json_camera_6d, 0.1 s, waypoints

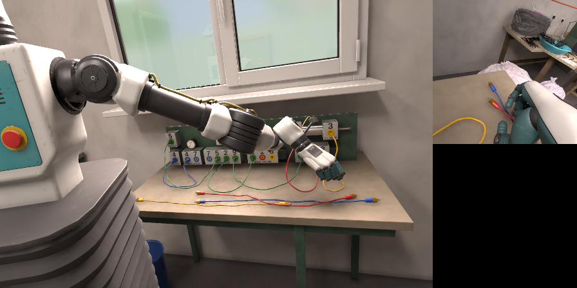R 388 117 844, 45 82 36, 42 16 -89, 15, tips 17 26 107, 17 68 108, 7 44 74, -10 40 66, -21 39 59. Base. Camera 478, -14 -95 -29
{"arm": {"position": [0.388, 0.117, 0.844], "rotation": [0.788, -0.552, 0.273, 0.422, 0.161, -0.892], "gripper": 0.015, "thumb": [0.017, 0.026, 0.107], "index": [0.017, 0.068, 0.108], "middle": [0.007, 0.044, 0.074], "ring": [-0.010, 0.040, 0.066], "little": [-0.021, 0.039, 0.059]}, "base": [0.000, 0.000, 0.000]}

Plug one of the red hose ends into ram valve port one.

{"arm": {"position": [0.413, 0.141, 0.829], "rotation": [0.779, -0.598, 0.189, 0.380, 0.210, -0.901], "gripper": 0.015, "thumb": [0.017, 0.026, 0.107], "index": [0.017, 0.068, 0.107], "middle": [0.007, 0.044, 0.074], "ring": [-0.010, 0.040, 0.065], "little": [-0.022, 0.039, 0.058]}, "base": [0.000, 0.000, 0.001]}
